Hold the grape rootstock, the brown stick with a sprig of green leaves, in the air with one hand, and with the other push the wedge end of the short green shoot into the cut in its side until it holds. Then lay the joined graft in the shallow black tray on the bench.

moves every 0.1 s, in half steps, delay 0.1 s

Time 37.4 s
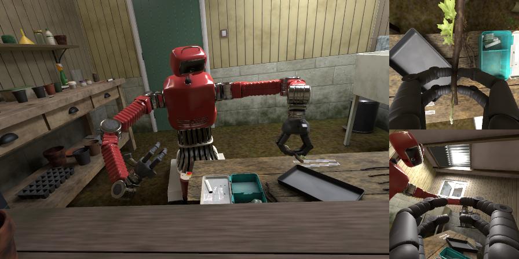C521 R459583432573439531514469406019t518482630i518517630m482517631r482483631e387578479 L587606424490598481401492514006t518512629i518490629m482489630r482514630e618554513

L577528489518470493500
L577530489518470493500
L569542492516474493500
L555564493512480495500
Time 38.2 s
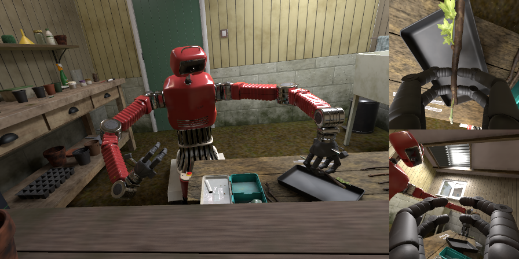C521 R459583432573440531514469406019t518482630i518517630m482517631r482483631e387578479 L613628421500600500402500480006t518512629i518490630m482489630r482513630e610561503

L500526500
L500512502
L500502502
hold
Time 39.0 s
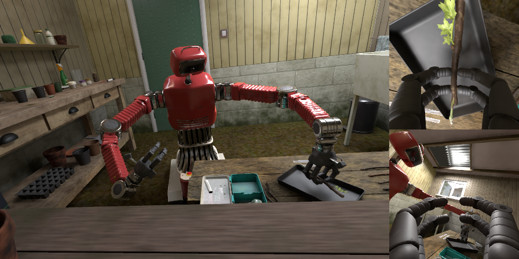C521 R459583432573439531514469406019t518482630i518517630m482517631r482483631e387578479 L613636421500600500402500480006t518512629i518490630m482489630r482513629e609565502

L500536500
L500532500500502500500
L498524500
L498512500
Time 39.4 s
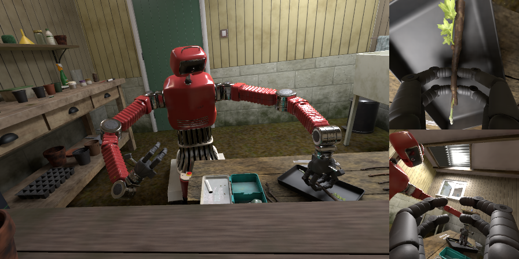C521 R459583432573439531514469406019t518482630i518517630m482517631r482483631e387578479 L612644421500600500402500482006t518512629i518490630m482489630r482513629e608569501

L500504500
hold
hold
hold
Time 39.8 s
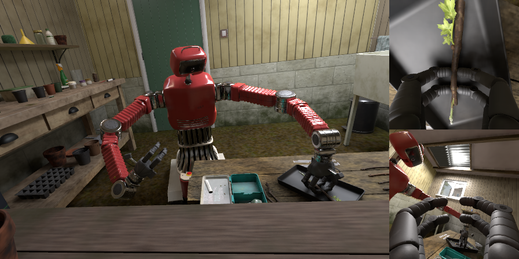C521 R459583432573439531514469406019t518482630i518517630m482517631r482483631e387578479 L612647421500600500402500482006t518512629i518490630m482489630r482513629e607570501

Lt500498499i500503500m500503499r500494497
L500496502t500499500i500501500m500501500r500499500
Lt500501500i500500499m500500499r500501500
Li500500499m500500499
Lt500501499i500499499m500499499r500500499
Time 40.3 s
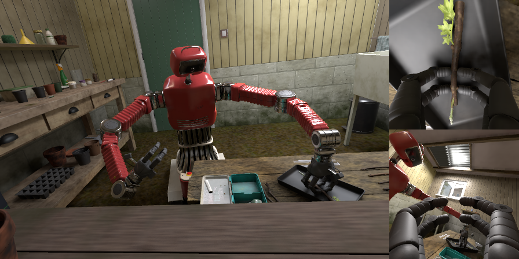C521 R459583432573439531514469406019t518482630i518517630m482517631r482483631e387578479 L612647421500600500402500482008t518513630i518489630m482487630r482515630e607570501

Lt500501499m500499500r500500499
Lt500505499i500495499m500496500r500504499
Lt500504500i500496500m500495500r500505500
Li500496500m500496500r500503500
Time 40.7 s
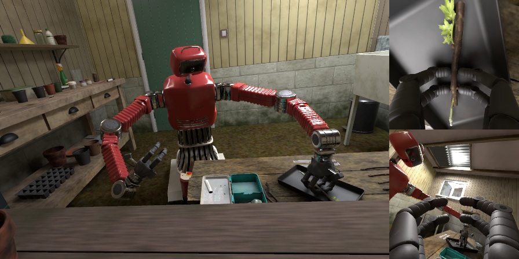C521 R459583432573439531514469406019t518482630i518517630m482517631r482483631e387578479 L612647421500600500402500482012t518515629i518487629m482486630r482516630e607570501

Lt500501501i500497501r500501501
L500490502t500501501m500499501r500499501
L500480502
L500466500
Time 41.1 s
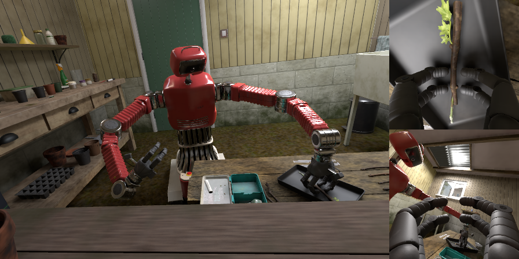C521 R459583432573439531514469406019t518482630i518517630m482517631r482483631e387578479 L612646421500600500402500482020t518518630i518483630m482482630r482519630e607570501

L500452500
L500438500e506468504
L500426502e506462502
L500424502
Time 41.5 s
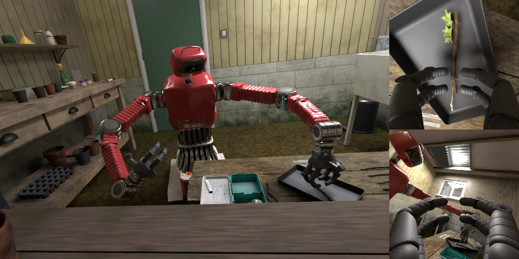C521 R459583432573439531514469406019t518482630i518517630m482517631r482483631e387578479 L612637421500600500402500482021t518519630i518482630m482481631r482518631e609565502

L500428502
L500440500
L500456500
L500472500
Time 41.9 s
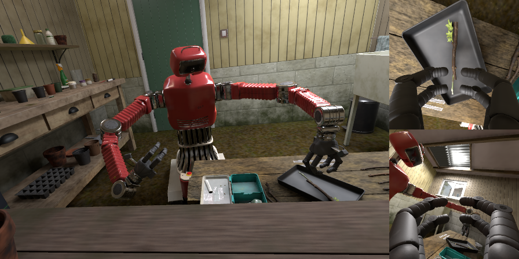C521 R459583432573439531514469406019t518482630i518517630m482517631r482483631e387578479 L612623421500600500402500482021t518519630i518482630m482481631r482518631e610559503

L500484500
L500492502
hold
L500496502
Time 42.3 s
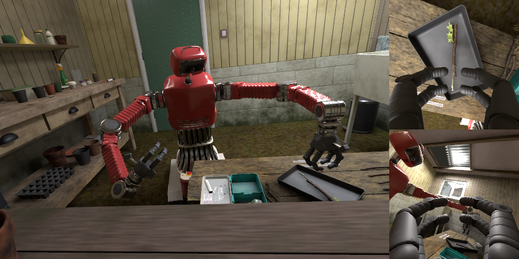C521 R459583432573439531514469406019t518482630i518517630m482517631r482483631e387578479 L612619421500600500402500482021t518519630i518482630m482481631r482518631e609557503

hold
hold
hold
hold
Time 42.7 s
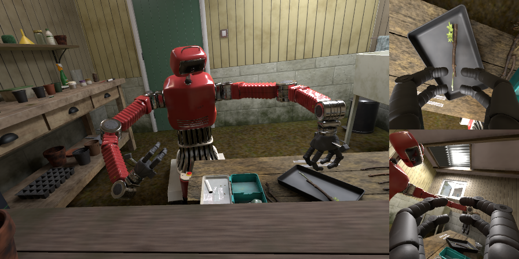C521 R459583432573439531514469406019t518482630i518517630m482517631r482483631e387578479 L612619421500600500402500482021t518519630i518482630m482481631r482518631e609557503

hold
hold
hold
hold
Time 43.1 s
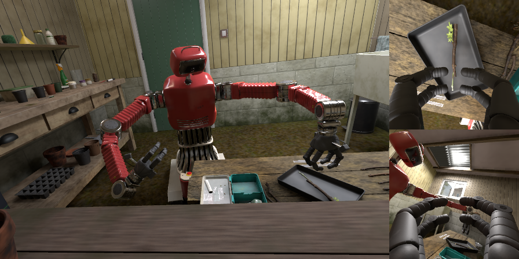C521 R459583432573439531514469406019t518482630i518517630m482517631r482483631e387578479 L612619421500600500402500482021t518519630i518482630m482481631r482518631e609557503

done
